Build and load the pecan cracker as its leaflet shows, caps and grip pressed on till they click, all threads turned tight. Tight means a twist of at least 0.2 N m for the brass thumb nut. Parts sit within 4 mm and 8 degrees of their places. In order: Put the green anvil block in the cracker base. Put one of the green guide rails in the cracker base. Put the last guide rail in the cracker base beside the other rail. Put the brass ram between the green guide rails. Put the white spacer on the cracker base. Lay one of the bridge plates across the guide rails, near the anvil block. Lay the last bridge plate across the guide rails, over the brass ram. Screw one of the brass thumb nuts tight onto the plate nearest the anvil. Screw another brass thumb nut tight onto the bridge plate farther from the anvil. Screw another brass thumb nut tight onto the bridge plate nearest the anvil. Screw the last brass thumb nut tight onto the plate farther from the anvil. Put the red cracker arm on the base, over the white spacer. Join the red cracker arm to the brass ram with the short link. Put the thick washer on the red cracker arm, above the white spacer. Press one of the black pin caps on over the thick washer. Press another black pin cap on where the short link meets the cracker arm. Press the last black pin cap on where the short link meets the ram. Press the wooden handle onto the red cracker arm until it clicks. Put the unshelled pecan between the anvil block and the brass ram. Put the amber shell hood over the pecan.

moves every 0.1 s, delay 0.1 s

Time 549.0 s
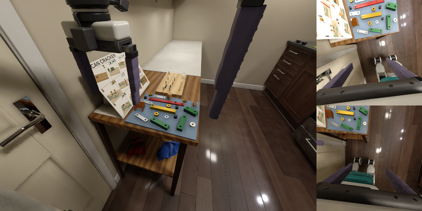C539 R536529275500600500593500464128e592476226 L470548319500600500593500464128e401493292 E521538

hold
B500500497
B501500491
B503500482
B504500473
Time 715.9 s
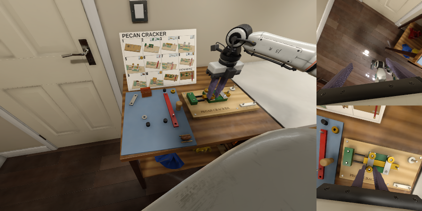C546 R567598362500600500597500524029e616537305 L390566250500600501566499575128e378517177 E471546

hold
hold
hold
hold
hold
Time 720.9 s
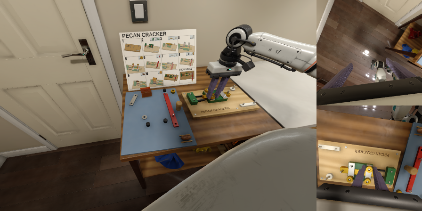C546 R567598361500600500404500474030e616537305 L390566250500600501566499575128e378517177 E471546

R500500500500447500500
R500500500500447500500e500496500 Le500501500
R500500500500446500500
R500499501500446500500
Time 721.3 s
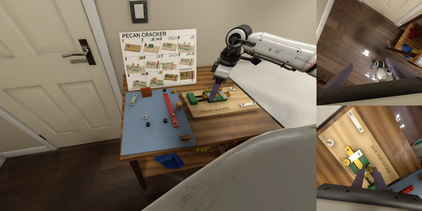C546 R567598361500600500454500411030e616537305 L390566250500600501566499575128e378517177 E471546

R500501500500446500500
R500500500500447500500
R500500500500447500500
R500500500500446500500
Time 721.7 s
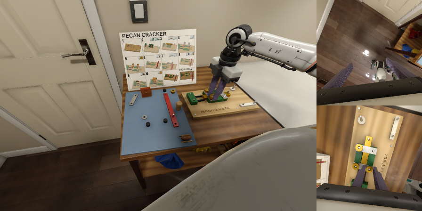C546 R567598361500600500534500406030e616537305 L390566250500600501566499575128e378517177 E471546

R500500500500446500500
R500500500500446500500
R500500500500447500500
R500500500500448500500
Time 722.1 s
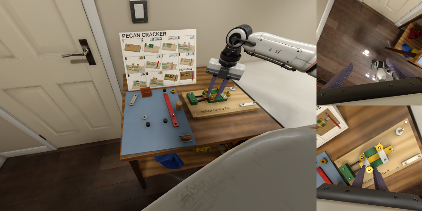C546 R567598362500600500593500463030e616537305 L390566250500600501566499575128e378517177 E471546

R500500500500455499500
R500500500500466499500
R500500500500481500500
hold
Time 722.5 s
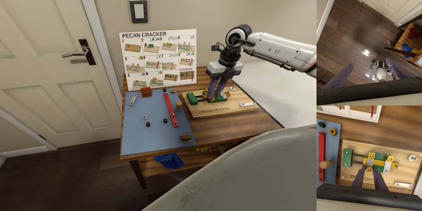C546 R567598362500600500598500522030e616537305 L390566250500600501566499575128e378517177 E471546

hold
R500500500500500500480
hold
hold
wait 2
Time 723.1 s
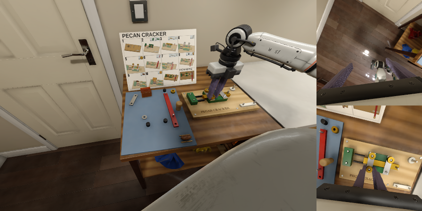C546 R567598362500600500597500524024e616537305 L390566250500600501566499575128e378517177 E471546

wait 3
R500500500500514500500
R500500500500530500500
R500500500500542500500
R500500500500549500500
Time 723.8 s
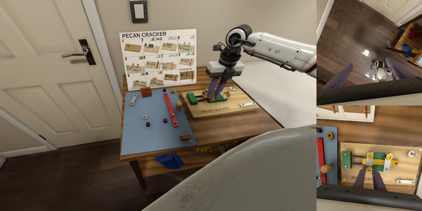C546 R567598362500600500600500502023e616537305 L390566250500600501566499575128e378517177 E471546

R500500500500552500500
R500500500500554500500
R500500500500554500500
R499500500500553500500
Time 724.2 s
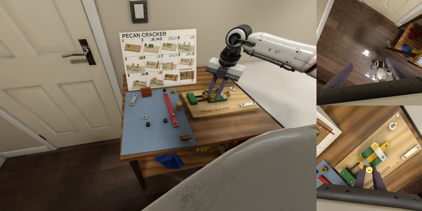C546 R567598362500600500572500430023e616537305 L390566250500600501566499575128e378517177 E471546

R499500500500554500500e500496500 Le500501500
R499500500500554500500
R499500500500553500500
R499500500500553500500
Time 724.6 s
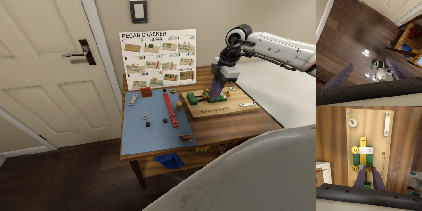C546 R567598361500600500497500400023e616537305 L390566250500600501566499575128e378517177 E471546

R499500500500554500500
R499500500501554500500
R499500501501554500500
R500500501500554500500
